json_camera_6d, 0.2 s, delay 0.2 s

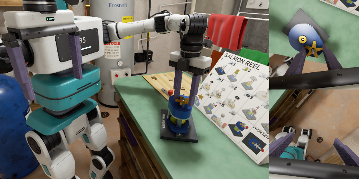R -196 -16 436, -1 89 45, -53 38 -76, 128. L 180 36 639, 0 90 44, 67 33 -66, 51. Base. Camera 476, 1 -89 -45
{"right": {"position": [-0.196, -0.016, 0.436], "rotation": [0.851, 0.250, -0.462, -0.525, 0.380, -0.762], "gripper": 0.128}, "left": {"position": [0.180, 0.036, 0.639], "rotation": [0.740, -0.298, 0.603, 0.673, 0.328, -0.663], "gripper": 0.051}, "base": [0.000, 0.000, 0.000]}

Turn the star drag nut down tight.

{"right": {"position": [-0.197, -0.017, 0.437], "rotation": [0.851, 0.248, -0.463, -0.525, 0.379, -0.762], "gripper": 0.128}, "left": {"position": [0.175, 0.035, 0.642], "rotation": [0.996, -0.032, 0.084, 0.090, 0.453, -0.887], "gripper": 0.036}, "base": [0.000, 0.000, 0.000]}
